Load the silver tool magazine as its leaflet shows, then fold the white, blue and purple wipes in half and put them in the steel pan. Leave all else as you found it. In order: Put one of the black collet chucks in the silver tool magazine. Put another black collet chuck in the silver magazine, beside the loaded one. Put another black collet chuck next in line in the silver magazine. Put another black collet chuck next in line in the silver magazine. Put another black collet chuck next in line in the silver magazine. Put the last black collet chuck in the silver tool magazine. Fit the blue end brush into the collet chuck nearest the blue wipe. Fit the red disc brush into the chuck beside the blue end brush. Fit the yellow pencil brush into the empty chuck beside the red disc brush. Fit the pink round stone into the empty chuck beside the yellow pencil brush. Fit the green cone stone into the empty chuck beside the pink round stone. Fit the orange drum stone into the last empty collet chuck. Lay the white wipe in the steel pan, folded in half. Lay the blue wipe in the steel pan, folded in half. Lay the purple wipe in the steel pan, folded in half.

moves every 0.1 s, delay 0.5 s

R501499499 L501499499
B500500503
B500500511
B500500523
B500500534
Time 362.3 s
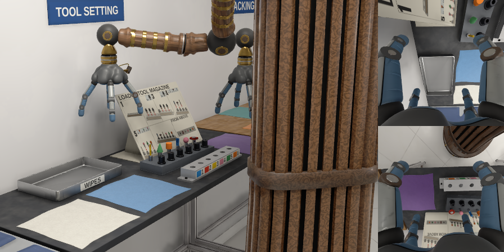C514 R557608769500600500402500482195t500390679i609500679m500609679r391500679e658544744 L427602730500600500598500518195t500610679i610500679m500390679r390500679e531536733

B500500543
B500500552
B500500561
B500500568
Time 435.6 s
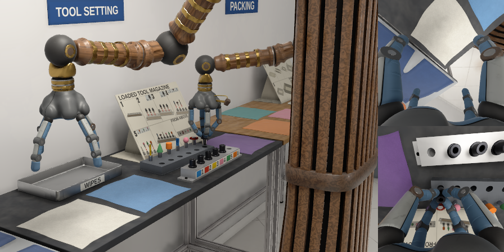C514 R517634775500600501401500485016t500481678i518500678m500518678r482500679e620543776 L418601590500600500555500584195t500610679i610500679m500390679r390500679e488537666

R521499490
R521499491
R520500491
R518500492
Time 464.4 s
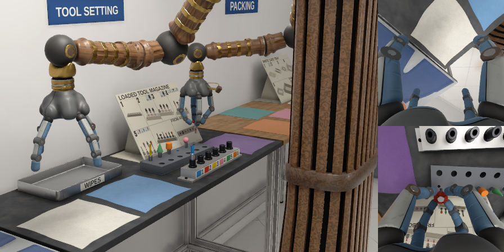C514 R509623779500600500402500482031t500475679i525500678m500526679r474500679e612536786 L418601590500600500555500584195t500610679i610500679m500390679r390500679e488536666

R504500477
R500500476
R497499476
R495499476
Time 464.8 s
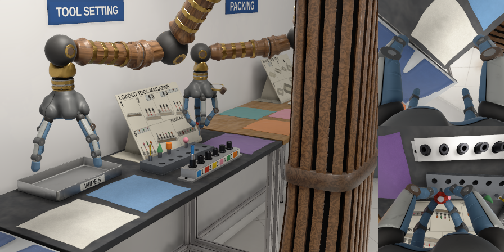C514 R513623770499600500402500482031t500475679i525500678m500526679r474500679e615538784 L418601590500600500555500584195t500610679i610500679m500390679r390500679e488536666

R494499476
R493499477
R494499478
R495499477
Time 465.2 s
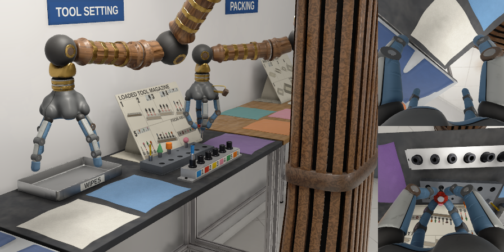C514 R513623760499600500402500482031t500475679i525500678m500526679r474500679e616540781 L418601590500600500555500584195t500610679i610500679m500390679r390500679e488536666

R495499477
R494499478
R494499478
R495500479
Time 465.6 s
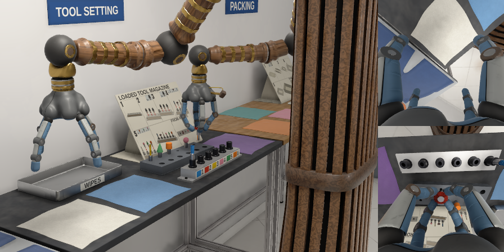C514 R510623750500600500402500482031t500475679i525500678m500526678r474500679e611543778 L418602590500600500555500584195t500610679i610500679m500390679r390500679e488536666

R496500480
R499499480
R502499480
R505499481
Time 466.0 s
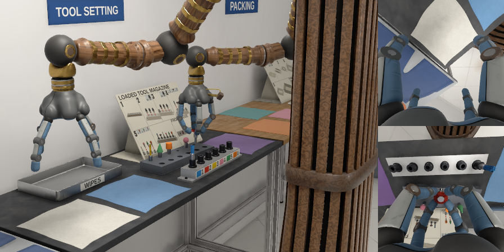C514 R507623741500600500402500482031t500475679i525500678m500526678r474500679e607546774 L418601590500600500555500584195t500610679i610500679m500390679r390500679e488536666

R507499483
R508500485i479498488r524501487
R508500486
R508499487
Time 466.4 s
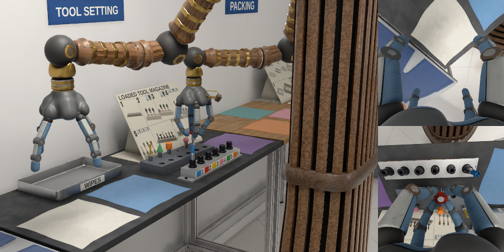C514 R505623732500600500402500482031t500475679i525500678m500526678r474500679e603548770 L417602590500600500555500584195t500610679i610500679m500390679r390500679e488536666

R507500488
R506501489
R506502490
R505503492
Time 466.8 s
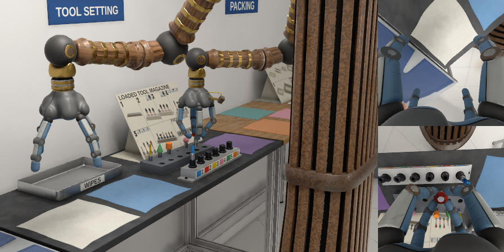C514 R508623725500600500402500482031t500475679i525500678m500526678r474500679e603550768 L418602590500600500555500584195t500610679i610500679m500390679r390500679e488536666

R504504494
R503504496
R502504499
hold
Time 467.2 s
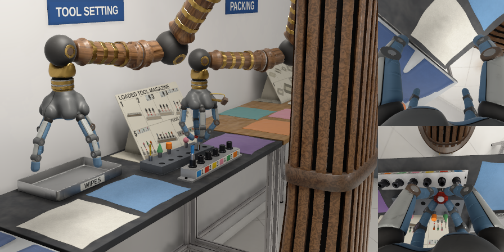C514 R511624719500600500402500482031t500475679i525500678m500526678r474500679e603551767 L418602590500600500555500584195t500610679i610500679m500390679r390500679e488536666

hold
hold
hold
hold
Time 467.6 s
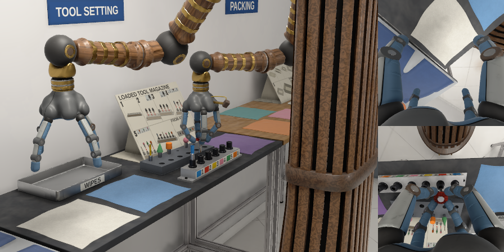C514 R511625717500600500402500482031t500475679i525500678m500526678r474500679e604551766 L418602590500600500555500584195t500610679i610500679m500390679r390500679e488536666

R502500500
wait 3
R501500500
R502502501
R502504501
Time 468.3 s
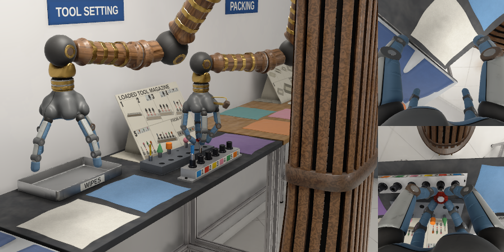C514 R512626718500600500402500482031t500475679i525500678m500526678r474500679e604551766 L418602590500600500555500584195t500610679i610500679m500390679r390500679e488536666

R502504500
R501504499
R501504499
R501504500
R501504500
R501504500
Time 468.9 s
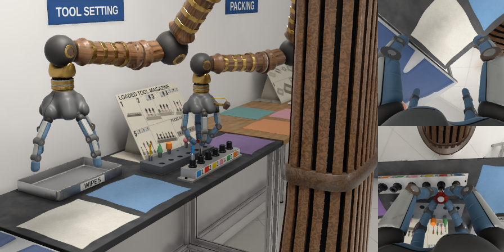C514 R512627718500600500402500482031t500475679i525500678m500526678r474500679e604551766 L418602590500600500555500584195t500610679i610500679m500390679r390500679e488536666

R501504500
R501504500
R501504499
R501504499
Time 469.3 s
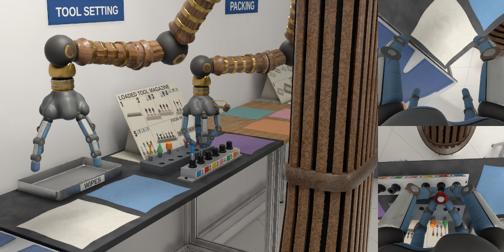C514 R512629718500600500402500482031t500475679i525500678m500526678r474500679e604551766 L418602590500600500555500584195t500610679i610500679m500390679r390500679e488536666

R502504500
R502504500
R501504500
R501503500
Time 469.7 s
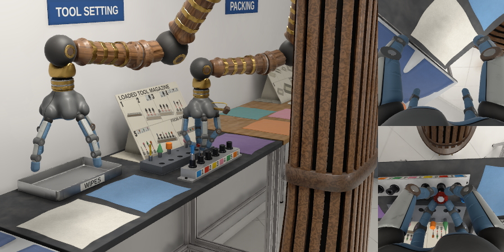C514 R512631718500600500402500482031t500475679i525500678m500526678r474500679e604551766 L418602590500600500555500584195t500610679i610500679m500390679r390500679e488536666

R501502500
hold
hold
R501499500
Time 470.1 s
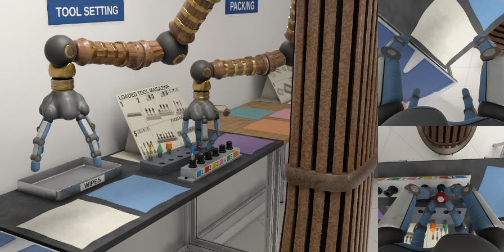C514 R512633718500600500402500482031t500475679i525500678m500526678r474500679e604551766 L418602590500600500555500584195t500610679i610500679m500390679r390500679e488536666

hold
hold
hold
hold
Ri479499489r524500487
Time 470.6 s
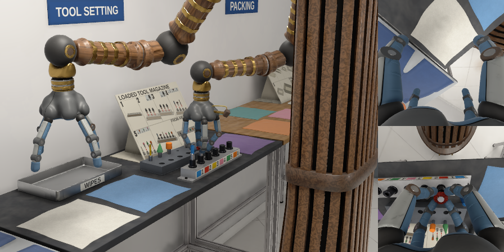C514 R512634718500600500402500482031t500475679i525500678m500526678r474500679e604551766 L418602590500600500555500584195t500610679i610500679m500390679r390500679e488536666

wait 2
Rt499511494i485500492m500484492r517500491
Rt500503499i495500498m500495498r505500498
Rt500499500i501500500m500501500r499500500
Rt500499500i501500500m500501500r499500500
Rt500498500i502500500m500502500r498500500
Rt500498500r498500500
Rt500494500i506500500m500506500r494500500
Rt500494500i506500500
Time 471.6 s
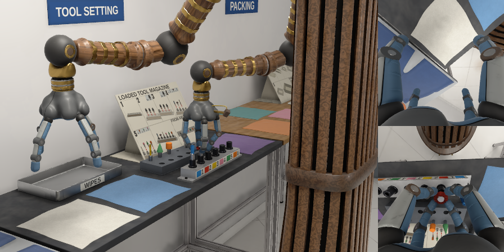C514 R512634718500600500402500482033t500474679i526500679m500527679r473500679e604551766 L418602590500600500555500584195t500610679i610500679m500390679r390500679e488536666

Rr496500500
Ri503500500
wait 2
R501498500t500504500i497500500m500496500r504500500
R501496500t500506500i495500500m500494500r506500500
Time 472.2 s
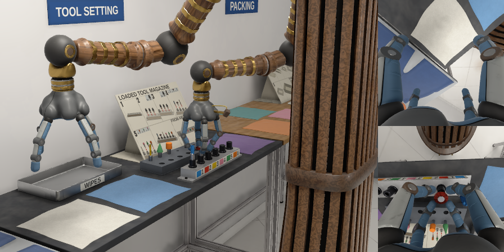C514 R512634718500600500402500482045t500468679i531500679m500532679r467500679e604551766 L418602590500600500555500584195t500610679i610500679m500390679r390500679e488536666

R501492500
R501487500t500506500i495500500m500494500r506500500
R501482500i495500500
R499481500t500505498i494500498m500493497r507500497
R492483501t500501500i498500500m500499500r502500500
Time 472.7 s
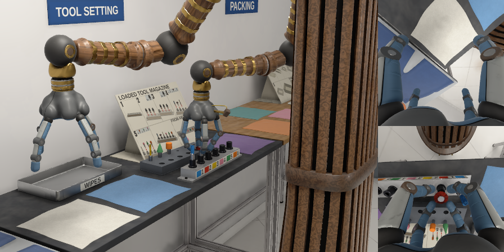C514 R512633718500600500402500482042t500469679i532500679m500531679r468500679e604551766 L418602590500600500555500584195t500610679i610500679m500390679r390500679e488536666

R484486503
R478492504
R473497504t500499500
R471500505
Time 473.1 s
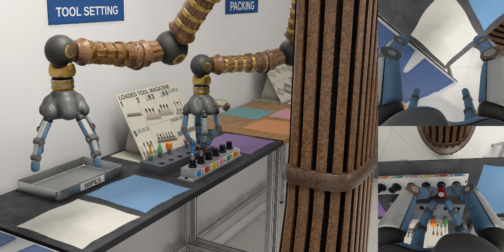C514 R512627718500600500402500482032t500475679i527500679m500526679r474500679e604551767 L418602590500600500555500584195t500610679i610500679m500390679r390500679e488536666

R470500506
R468500506
R467499506
R467499506
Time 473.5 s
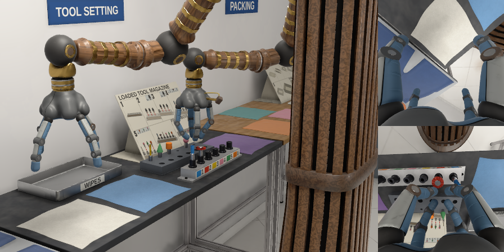C514 R502622720500600500402500482030t500475679i526500679m500525679r475500679e596552764 L418602590500600500555500584195t500610679i610500679m500390679r390500679e488536666

R467500507
R466500507
R467500507
R468502507
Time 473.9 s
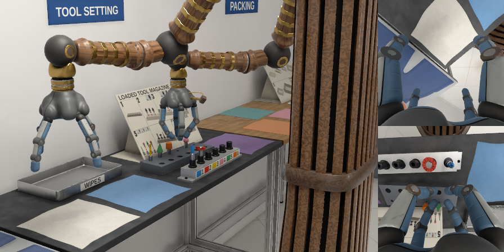C514 R489623723501600500402501482031t500474679i526500679m500525679r475500679e588552761 L417602590500600500555500584195t500610679i610500679m500390679r390500679e488536666

R472505506
R482514504
R492523503e489497497
R498527501
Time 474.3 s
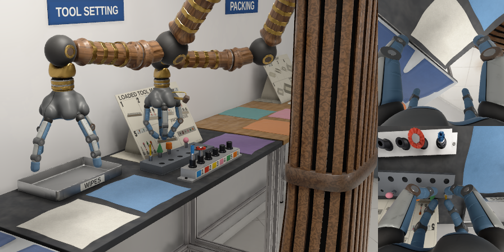C514 R473623726501600500402501482031t500474679i526500679m500525679r475500679e571548761 L417602590500600500555500584195t500610679i610500679m500390679r390500679e488536666

R501525501
R502523500
R501520500
R501517501
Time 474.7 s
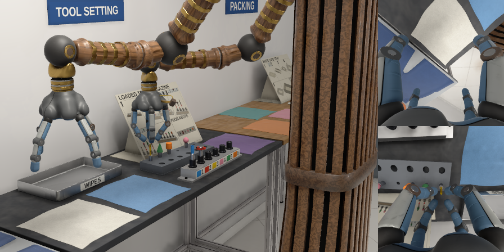C514 R464629728501600500402501482031t500474679i526500679m500525679r475500679e562545760 L417602590500600500555500584195t500610679i610500679m500390679r390500679e488537666

R501514501
R501510500
R502506500
R502502500
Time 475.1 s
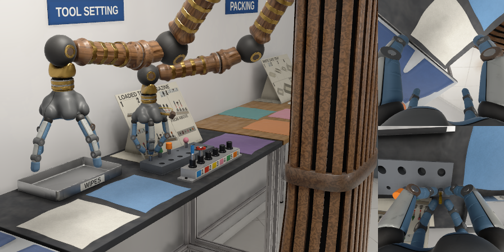C514 R463640728500600500402500482031t500474679i526500679m500525679r475500679e561547757 L418602590500600500555500584195t500610679i610500679m500390679r390500679e488537666

hold
hold
Rt500505500i495500500m500494500r506500500
hold
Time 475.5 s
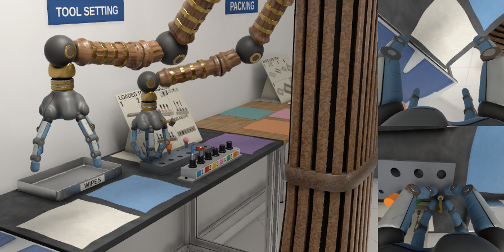C514 R463645728500600500402500482031t500474679i526500679m500525679r475500679e561547755 L417602590500600500555500584195t500610679i610500679m500390679r390500679e488536666

Rt500505500i495500500m500494500r506500500
Rt500505500i494500500m500494499r507500499
Rt500505500i494500500m500494500r506500500
Rt500505500i494500500m500494500r506500500
Rt500505500i494500500m500494500r506500500
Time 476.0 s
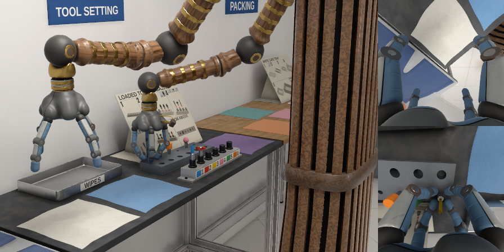C514 R463645728500600500402500482024t500478679i523500679m500522680r479500680e561547755 L417602590500600500555500584195t500610679i610500679m500390679r390500679e488536666

Rt500505497i492500496m500492496r508500495
Rt500514491i479500486m500479486r522500485
Rt500522484i468500475m500468475r533500474
Rt500524483i465500473m500466473r535500473
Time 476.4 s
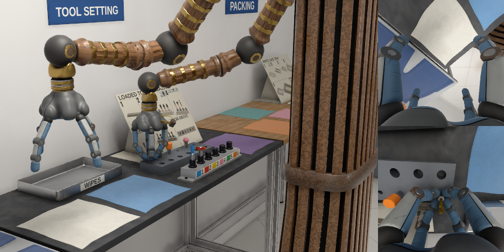C514 R463645728500600500402500482013t500483679i517500680m500516680r484500680e561547755 L417602590500600500555500584195t500610679i610500679m500390679r390500679e488536666

Rt500523484i466500475m500466474
Rt500523485m500467475r534500475
hold
hold
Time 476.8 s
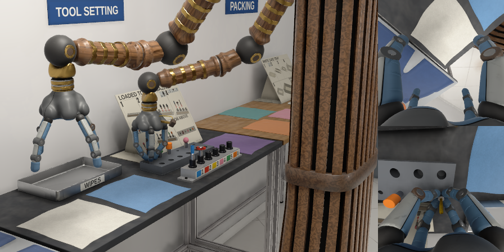C514 R463645728500600500402500482009t500485678i515500679m500514679r486500679e561547755 L417602590500600500555500584195t500610679i610500679m500390679r390500679e488537666

R501497500
R501495500
R501492500
R501490500
R502489500
R502488500e497496506
R501486500
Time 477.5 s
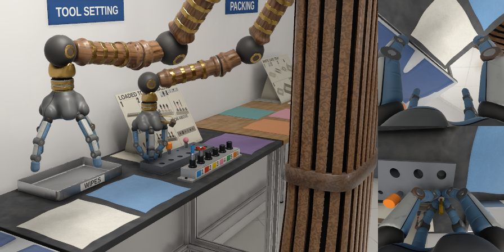C514 R463645728500600500402500482009t500485678i515500678m500514678r486500679e561547755 L417602590500600500555500584195t500610679i610500679m500390679r390500679e488536666

R501485501
R501484500
R501483500
R502482500
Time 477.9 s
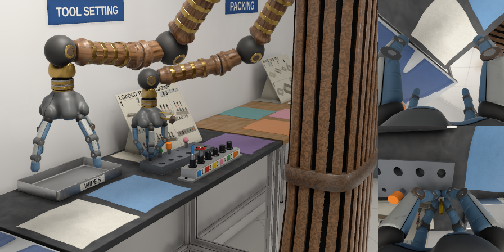C514 R463641728500600500402500482009t500485678i515500678m500514678r486500679e562547756 L417602590500600500555500584195t500610679i610500679m500390679r390500679e488536666

R504482500
R508483499
R514486497
R519492496
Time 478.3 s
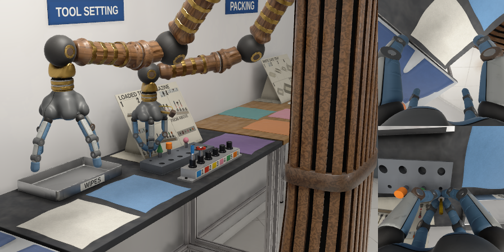C514 R463635728500600500402500482009t500485678i515500678m500514678r486500679e562546758 L417602590500600500555500584195t500610679i610500679m500390679r390500679e488537666

R521497496e514504502
R522499495
R523499496
R524500497
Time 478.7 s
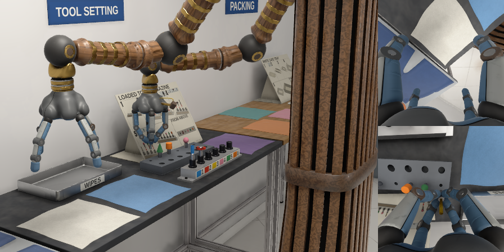C514 R465627728499600500402499482009t500485678i515500678m500514678r486500679e566547760 L417602590500600500555500584195t500610679i610500679m500390679r390500679e488537666

R524500498
R524500501
R524499505
R524499507
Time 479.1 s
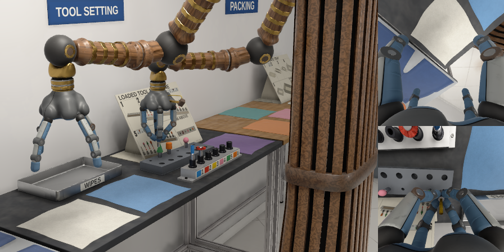C514 R473625726499600500402499482009t500485678i515500678m500514678r487500679e572549760 L418602590500600500555500584195t500610679i610500679m500390679r390500679e488536666

R523500508
R522500509e516498510
R522499509
R522499509
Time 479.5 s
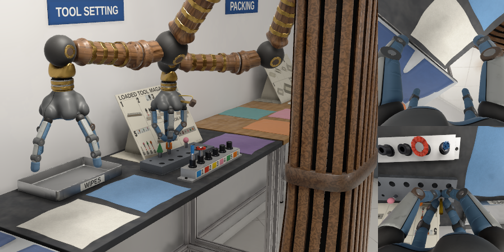C514 R484626725499600500402499482009t500485678i515500678m500514678r487500679e585553759 L417602590500600500555500584195t500610679i610500679m500390679r390500679e488536666

R521500508
R521499507
R521499505
R520499503
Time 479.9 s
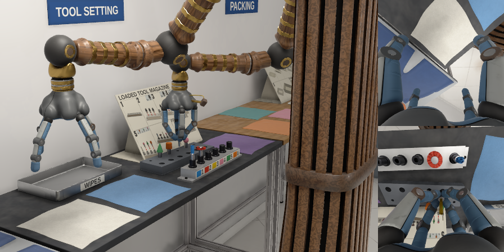C514 R493626728499600500402499482009t500485678i515500678m500514678r487500679e592553761 L418602590500600500555500584195t500610679i610500679m500390679r390500679e488536666

R519499500
R518500498
R517500497
R516500496
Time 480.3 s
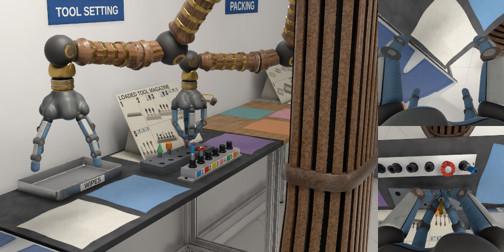C514 R502626732499600500402499482009t500485678i515500678m500514678r487500679e601551765 L418602590500600500555500584195t500610679i610500679m500390679r390500679e488537666

R515500496
R514501497
R512502497
R509504497
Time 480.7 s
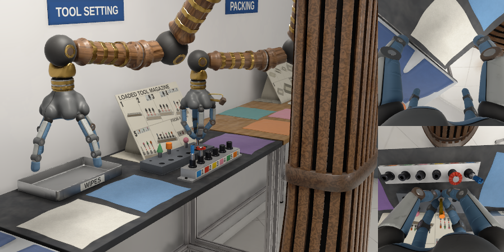C514 R511626732499600500402499482009t500485678i515500678m500514678r487500679e609549769 L418602590500600500555500584195t500610679i610500679m500390679r390500679e488537666

R506506498
R504505499
R502504499
hold
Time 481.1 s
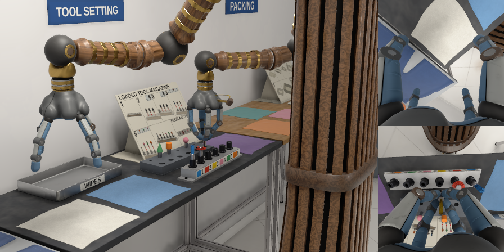C514 R516626730499600500402499482009t500485678i515500678m500514678r487500679e613548770 L418602590500600500555500584195t500610679i610500679m500390679r390500679e488537666

R501500499
hold
Rm499467475r534499474
hold
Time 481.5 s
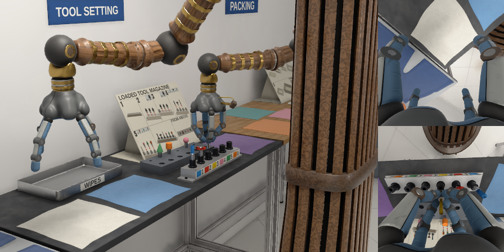C514 R519629730500600500402500482009t500485678i515500678m500514678r487500679e614548771 L418602590500600500555500584195t500610679i610500679m500390679r390500679e488537666

R502501500
R502503500
R501504500
R501504500
R501505500
R501505500
